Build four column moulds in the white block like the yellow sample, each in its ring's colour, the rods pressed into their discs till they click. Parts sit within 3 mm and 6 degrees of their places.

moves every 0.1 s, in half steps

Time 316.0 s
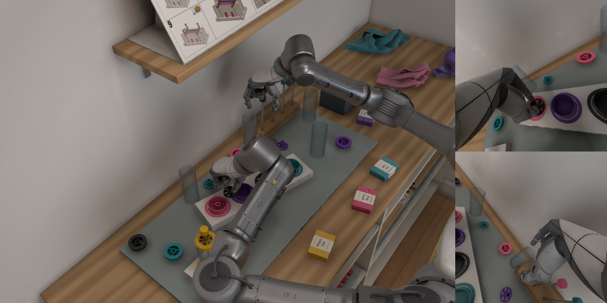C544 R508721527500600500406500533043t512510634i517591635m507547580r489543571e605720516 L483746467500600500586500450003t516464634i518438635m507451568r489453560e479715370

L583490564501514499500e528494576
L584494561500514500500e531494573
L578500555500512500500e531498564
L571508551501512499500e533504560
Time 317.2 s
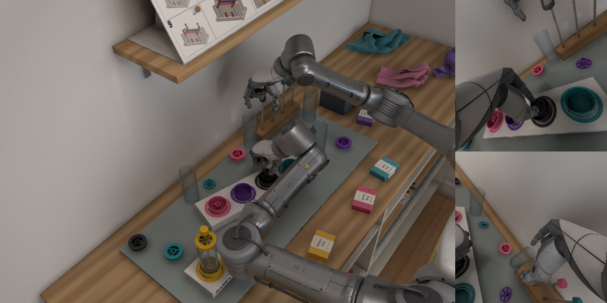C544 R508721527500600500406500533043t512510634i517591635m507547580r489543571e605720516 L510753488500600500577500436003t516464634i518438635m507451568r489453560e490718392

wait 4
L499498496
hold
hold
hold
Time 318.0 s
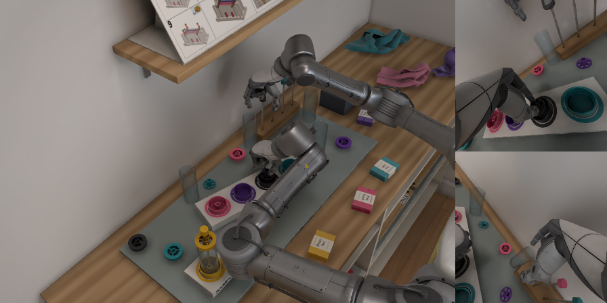C544 R508721527500600500406500533043t512510634i517591635m507547580r489543571e605720516 L509753488500600500577500436003t516464634i518438635m507451568r489453560e490718392

L502502496
L500508494
L500514494
L500520497
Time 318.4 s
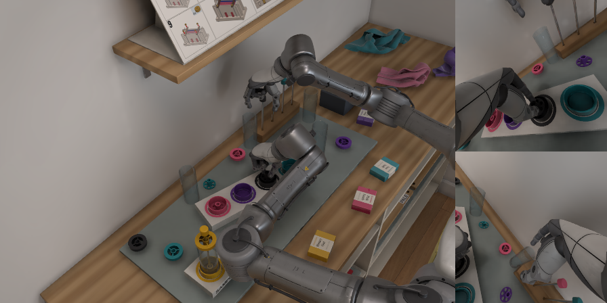C544 R508721527500600500406500533043t512510634i517591635m507547580r489543571e605720516 L509755488500600500577500436003t516464634i518438635m507451568r489453560e490719391

L501528499
L500530497
L500522497
L500510497
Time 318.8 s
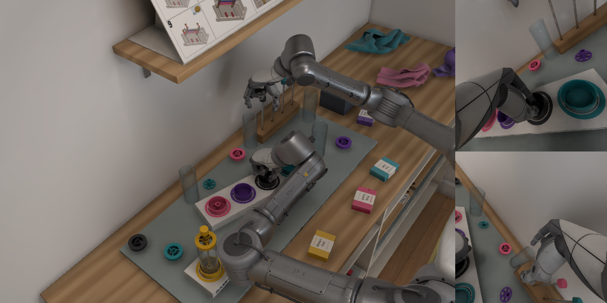C544 R508721527500600500406500533043t512510634i517591635m507547580r489543571e605720516 L509761488500600500577500436003t516464634i518438635m507451568r489453560e491723391

hold
L502500496
hold
hold
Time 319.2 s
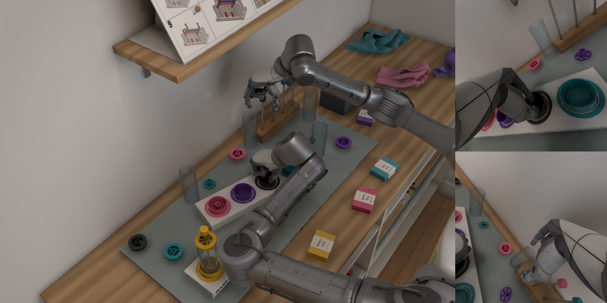C544 R508721527500600500406500533043t512510634i517591635m507547580r489543571e605720516 L509761488500600500577500436003t516464634i518438635m507451568r489453560e491723391

R510488502t500499500i500498500 Lt501490497i501509497
R523484506t501503500i500495500 L500500497t500497499i500503499
R538504511t501506500i500492500 Lt500501500i500499500
R551534515t502509500i500490500 L501496499
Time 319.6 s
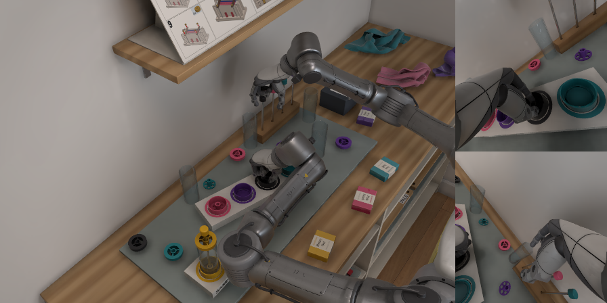C544 R514722529500600500406500533035t513514634i517585635m507547580r489543571e609720518 L509761487500600500577500436004t516464634i517437636m507451568r489453560e491724391

R553560518t502509500i500489500 L501480499t500501500i500499500
R551574518500502500500t501508500i500489500 L499462496500502500500t500501500i500499500e496474504
R539586512t501507500i500495500 L482446484500506500500t500502500i500498500e482464484
R528590506t501508500i499496500 L464442468500508500500t500502500
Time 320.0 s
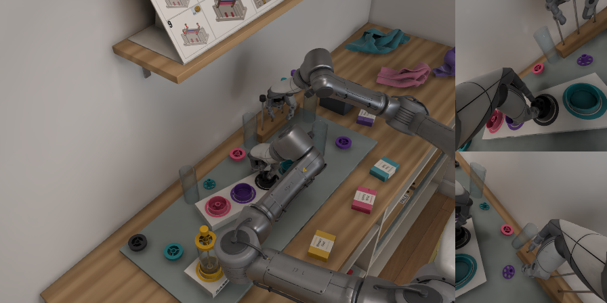C544 R523739533500600500406500534020t514524634i517574636m507547580r489543571e622732519 L507753486500600500575500434007t516466634i517435636m507451568r489453560e489719390

R517586500t500501499i500495499 L442450448500510500500i500498500m500500501r500501501
R510580499t500499500i500499500 L426460435500512500500i499498500m500502504r500502505
R506568500t500501500 L419470430499514499500i499498500m500503506r500503507
R504554499i500498500 L418476432499514499500m500501505r500502507e465484409
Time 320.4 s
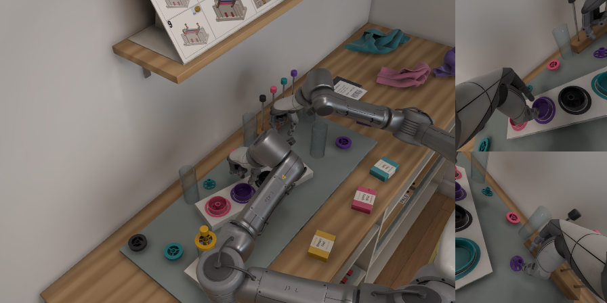C544 R525755534500600500406500534017t515526634i517573635m507547580r489543571e628742517 L491745473500600500569500427008t516467634i517432636m507454573r489456566e480715374

R503538497t501509499i501491498m500500498r500500498 L418482429500514500500m500500504r500501505e471484409
R500526497t500501500i499500500m500500501r500500501 L418484429500514500500r500500504e476486409
R500512497t500500501m500500501r500500501 L421486432500512500500m500500502
R501504499i499505501r500500501 L425488436500512500500m499500502
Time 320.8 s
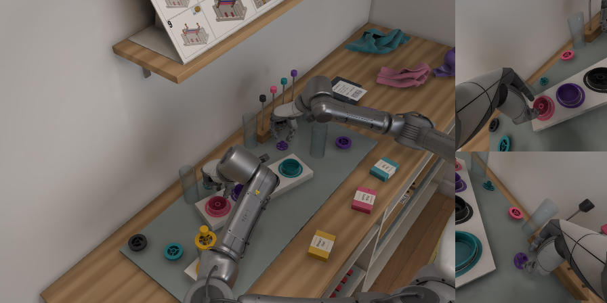C544 R525761534500600500406500534014t515529634i516571635m507547580r489543572e630745516 L474743458500600500561500421009t516467634i517432636m507453576r489456571e475711353

Ri500502500 L435490443500510500500m499500502
L446492452500508500500m500500502
R501498499 L461492465500506500500m500500502
L474496475500504500500m500500503
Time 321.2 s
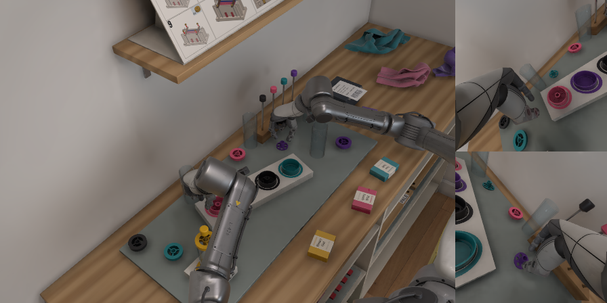C544 R525761534500600500406500534015t515528635i516572635m507547581r489543571e630745516 L463741449500600500556500417008t516467634i517432636m507454578r489456571e474710341

L488498487
L497498494m500499502
hold
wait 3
L503498500
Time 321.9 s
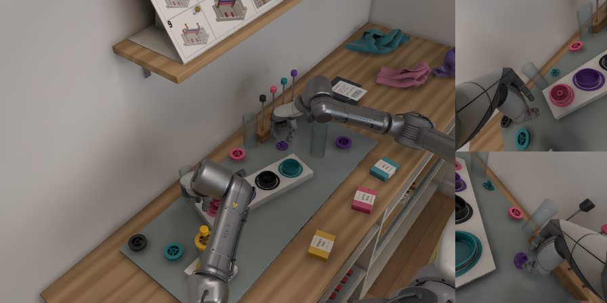C544 R525761534500600500406500534015t515528635i516572635m507547581r489543571e630745516 L462741448500600500556500417009t516467634i517432636m507453581r489456571e474709339

hold
L503498500
hold
hold
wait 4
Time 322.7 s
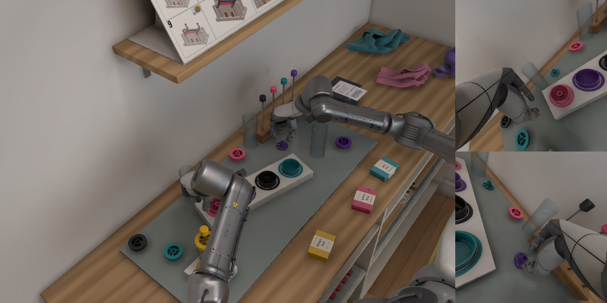C544 R525761534500600500406500534015t515528635i516572635m507547581r489543571e630745516 L462741448500600500556500417009t516467634i517432636m507453581r489456571e474709339

R501508499t501506499i500497500
R503518500t501507499i500496500
R503522500t501506500i500496500
R501518499t500504500i500496500
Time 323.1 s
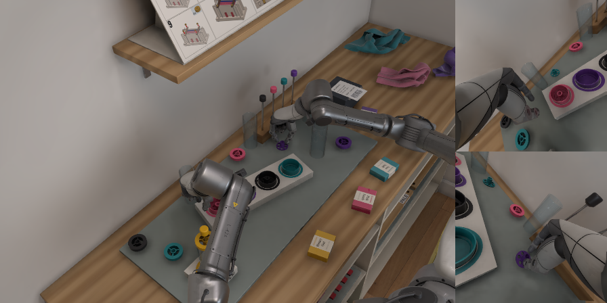C544 R525765534500600500406500534006t516535634i517568635m507547580r489543571e630747515 L462741448500600500556500417009t516467634i517432636m507453581r489456571e474709339

R503512497t500503500i500496500
R501506499t501504500i501495500 L501498499
Rt501504500i501495500
Rt500501499i500498499
Rt501506498i501494498m500500498r500500499
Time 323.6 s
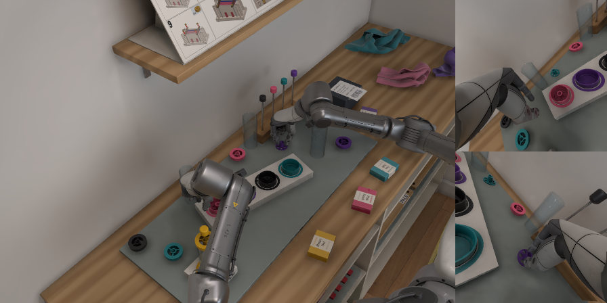C544 R525766534500600500406500534003t516537634i517565636m507547580r489543571e631748515 L462741448500600500556500417009t516467634i517432636m507453581r489456571e474709339

R501498499t501511496i501490496m500500496r500500497
R503486497t501513496i502488496r500500497
R503474497t501513496m500500497r500500497
R501464499t501512496m500500497r500500497
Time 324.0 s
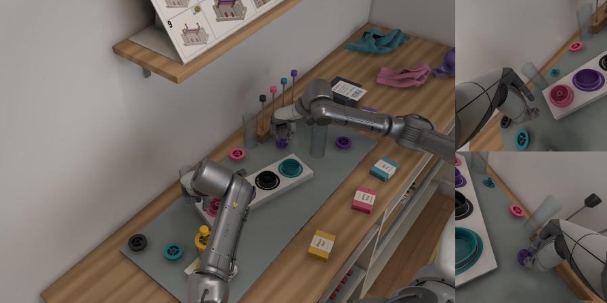C544 R526763534500600500406500534001t516538634i517564635m507547576r489543568e630747515 L462741448500600500556500417009t516467634i517432636m507453581r489456571e474709339

R501462499t501512496m500500497r500500497
R501468499t501512496m500500497r500500497
R501478499t501512496m500500497r500501497
R501488499t501512496m500500497r500501497
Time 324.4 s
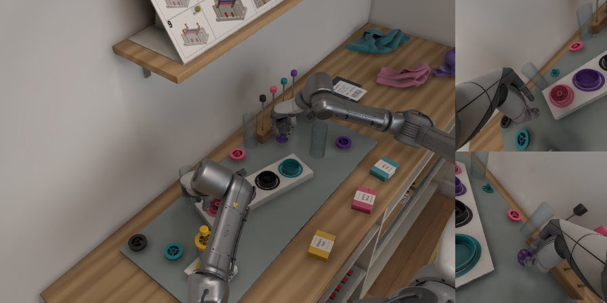C544 R526757534500600500406500534001t517538634i517564635m507547572r489544564e629744516 L462741448500600500556500417009t516467634i517432636m507453581r489456571e474709339

Rt501512496m500500497r500501497
Rt501512496m500500497r500501498
Rt501512496m500501497r500501498
R500498497t501511496r500501499
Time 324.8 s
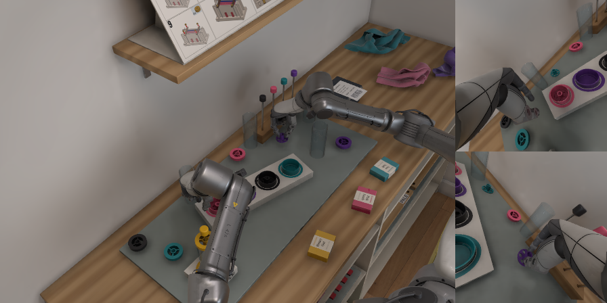C544 R526757534500600500406500534001t517538634i517564635m507548569r489545561e629744517 L462741448500600500556500417009t516467634i517432636m507453581r489456571e474709339

R493494484t501511496r500501499
R484490469500498500500t501512496
R474486453500496500500
R466482441500496500500
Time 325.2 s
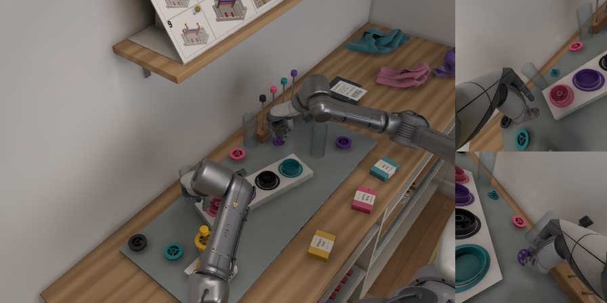C544 R521755526500600500405500532002t517538633i517564635m507548568r489546560e625744516 L462741448500600500556500417009t516467634i517432636m507453581r489456571e474709339

R459480428500494500500
R455476421500492500500
R452478416500492500500
R451478414499494501500
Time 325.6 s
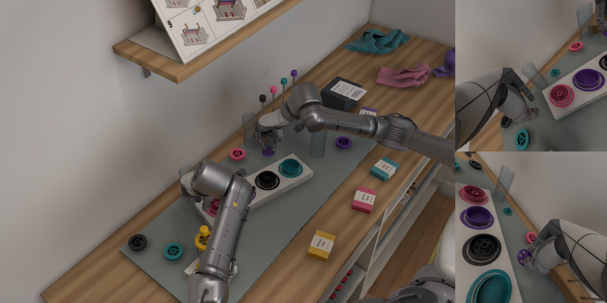C544 R511751509500600500404500527002t517538633i517564635m507548568r489546560e614743513 L462741448500600500556500417009t516467634i517432636m507453581r489456571e474709339

R451480414499494501500
R452480416500492500500
R452482416500492500500
R452488416499492501500
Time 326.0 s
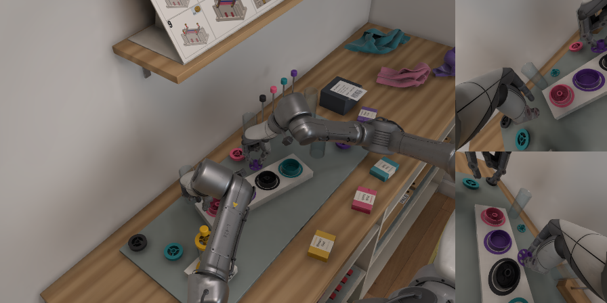C544 R500747491500600500402500522002t517538633i517564635m507548568r489546560e600741507 L462741448500600500556500417009t516467634i517432636m507453581r489456571e474709339

R456496423499494501500
R462502431500494500500
R470510446
R478518460500496503500
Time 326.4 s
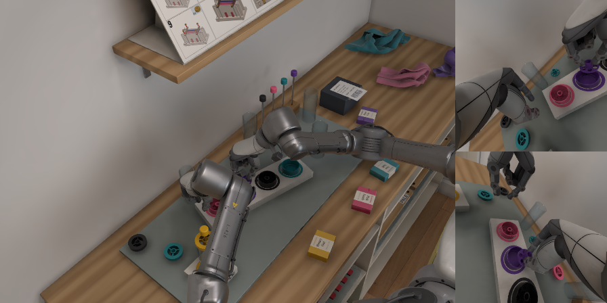C544 R492749477501600500402500518002t517538633i517564635m507548568r489546560e590740500 L462741448500600500556500417009t516467634i517432636m507453581r489456571e474709339

R489522477
R497522491
R501514499
R503504500
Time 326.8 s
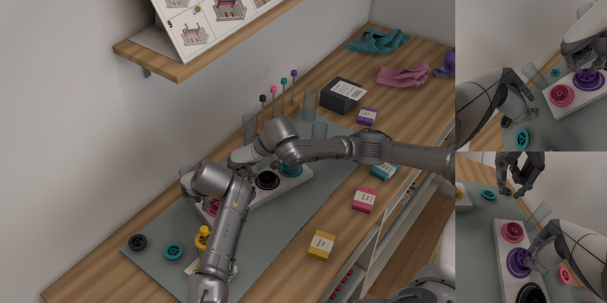C544 R490753475500600500402500517002t517538633i517564635m507548568r489546560e590743498 L462741448500600500556500417009t516467634i517432636m507453581r489456571e474709339

hold
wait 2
R504498502
R506498503
hold
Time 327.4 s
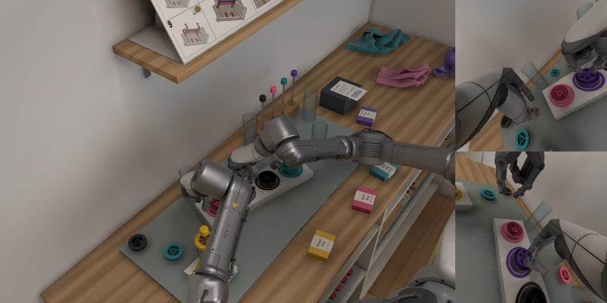C544 R491753476499600500402499517002t517538633i517564635m507548568r489546560e590743498 L462741448500600500556500417009t516467634i517432636m507453581r489456571e474709339

hold
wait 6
R503502500
R504508502
R504516502
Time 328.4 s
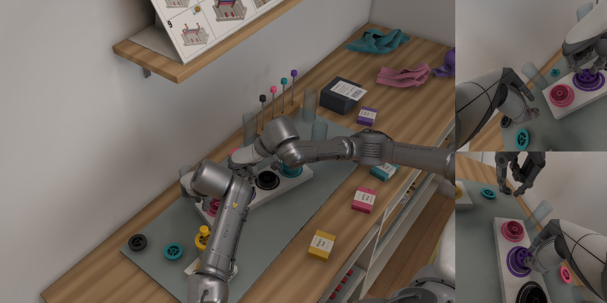C544 R491754476499600500402499517002t517538633i517564635m507548568r489546560e590744498 L462741448500600500556500417009t516467634i517432636m507453581r489456571e474709339

R503522500
R503528500
R503528500
R503520500
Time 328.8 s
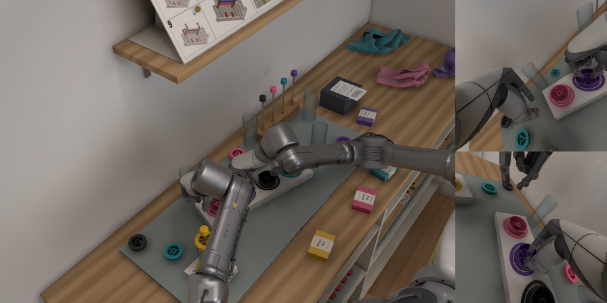C544 R491760476500600500402500517002t517538633i517564635m507548568r489546560e592747497 L462741448500600500556500417009t516467634i517432636m507453581r489456571e474709339

R503512500
hold
hold
hold
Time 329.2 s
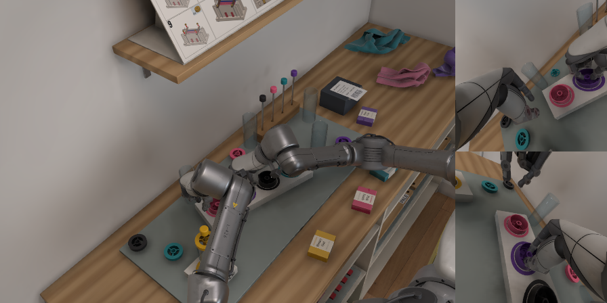C544 R491761476499600500402499517002t517538633i517564635m507548568r489546560e593748497 L462741448500600500556500417009t516467634i517432636m507453581r489456571e474709339

Rt501506498i501494498
R503500500t500501500i500499500
Rt500499500i500501500
R503498500
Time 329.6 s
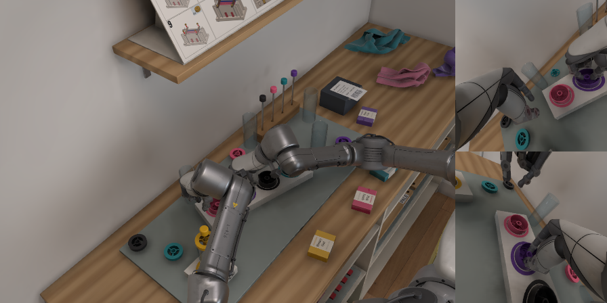C544 R491761476499600500402499517003t516538634i517565635m507548568r489546560e593748497 L462741448500600500556500417009t516467634i517432636m507453581r489456571e474709339

R503486500t500498500i500501500
R503474500i500501500
R503466500t500498500i500501500
R503470500t500499500
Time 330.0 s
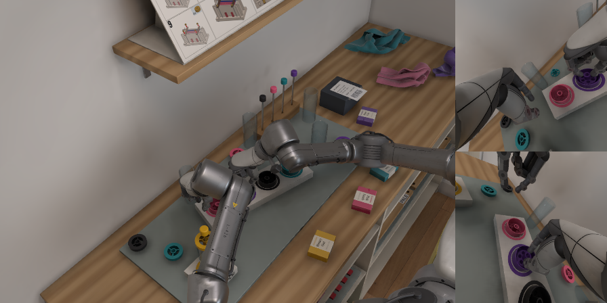C544 R491756476499600500402499517006t516535634i517567635m507548568r489546560e591746498 L462741448500600500556500417009t516467634i517432636m507453581r489456571e474709339

R503480500m500500502r500499502
Rt500499500m500499505r500499506
Rt499498501i499501500m500499504r500498508
Rm500499507r500498507
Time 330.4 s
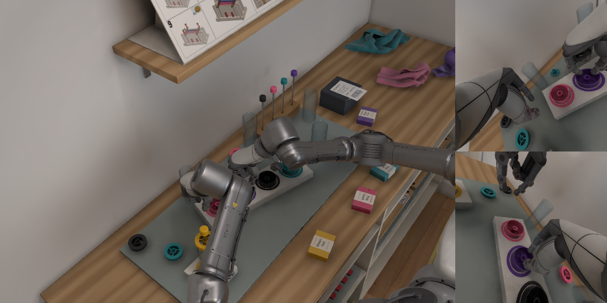C544 R491755476499600500402499517008t516534634i517568635m507547572r489544567e591745498 L462741448500600500556500417009t516467634i517432636m507453581r489456571e474709339

R503496500t499497500i499502500m499500505r500499505
R494486506t499496500i499505500m499501504
R483478511i500504500m500500502
R466480522m500500502r500500501
